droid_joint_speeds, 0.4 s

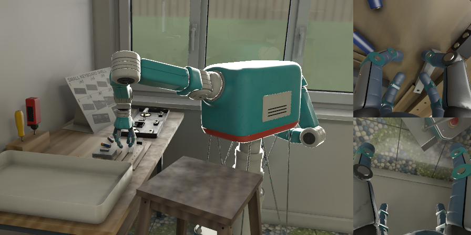R joints -31 6 -16 132 0 -97 0, 152 -253 553, -2 2 -100, 99 13 -2, 126, tips 0 -73 123, 72 0 123, 0 72 123, -72 0 123. L joints 60 108 -81 127 -90 59 -29, 306 463 760, 0 -1 -100, 45 -89 1, 39, tips 0 27 123, 26 0 123, 0 -26 123, -25 0 123. Torso joints 316. Base. Camera -889 1157 1291, 74 -61 -29, -63 -78 3

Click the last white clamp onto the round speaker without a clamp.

[0.00, 0.00, 0.00, 0.00, 0.00, 0.00, 0.00, 0.00, 0.000, 0.000, 0.000, 0.000, 0.000, 0.000, 0.000, 0.000, 0.000, 0.000, 0.000, 0.000, 0.01, -0.03, 0.01, -0.04, 0.03, 0.02, 0.02, 0.69, 0.000, 0.000, 0.000, 0.000, 0.000, 0.000, 0.000, 0.000, 0.000, -0.001, 0.000, 0.003, 0.000, 0.000, 0.000, 0.000]
